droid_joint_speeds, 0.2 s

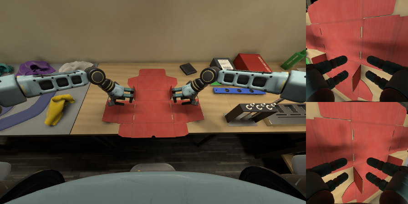R joints 94 52 -116 101 112 -47 -55, 470 -141 71, 1 48 -88, 0 88 48, 36, tips 19 -26 110, 19 27 111, -19 27 111, -19 -27 111. L joints 90 52 -110 101 109 -49 -52, 470 129 72, 1 -47 -88, 0 88 -47, 36, tips 19 26 111, 19 -26 110, -19 -26 110, -19 26 110. Torso joints 695. Base. Head -1 56. Camera 124 -1 583, 55 -1 -83, -1 -100 0

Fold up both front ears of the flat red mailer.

[0.18, 0.55, -0.39, 0.93, -0.84, 0.11, 0.64, 0.66, 0.000, 0.000, 0.000, 0.000, 0.000, 0.000, 0.000, 0.000, 0.000, 0.000, 0.000, 0.000, 0.18, 0.52, -0.39, 0.97, -0.84, 0.11, 0.73, 0.67, 0.000, 0.000, 0.000, 0.000, 0.000, 0.000, 0.000, 0.000, 0.000, 0.000, 0.000, 0.000, 0.019, 0.000, 0.000, 0.00, 0.00, 0.00]
